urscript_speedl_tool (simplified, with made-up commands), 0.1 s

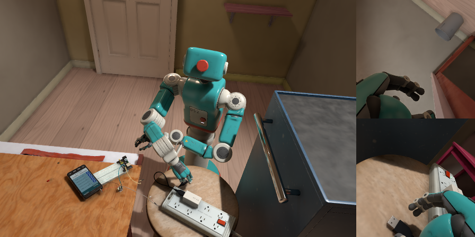R 74 735 545, 20 96 19, 68 0 -73, 30, tips 10 11 82, 16 51 83, 4 51 83, -6 26 43, -14 26 39. L -120 744 697, -73 15 -67, 68 0 -73, 20, tips 10 -16 82, 15 -46 83, 4 -46 83, -7 -26 44, -14 -26 40. Camera 1426, 4 64 77, 100 -6 0

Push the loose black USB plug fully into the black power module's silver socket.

right: speedl(in_tool([-0.018, 0.000, 0.057, 0.05, 0.00, -0.17]), a=5)
right: rq_move(133)
right: set_thumb([0.000, 0.000, 0.000])
right: set_index([0.000, 0.000, 0.000])
right: set_middle([0.000, 0.000, 0.000])
right: set_ring([0.000, 0.000, 0.000])
right: set_little([0.000, 0.000, 0.000])
left: speedl(in_tool([0.000, 0.000, 0.000, 0.00, 0.00, 0.00]), a=5)
left: rq_move(174)
left: set_thumb([0.000, 0.000, 0.000])
left: set_index([0.000, 0.000, 0.000])
left: set_middle([0.000, 0.000, 0.000])
left: set_ring([0.000, 0.000, 0.000])
left: set_little([0.000, 0.000, 0.000])
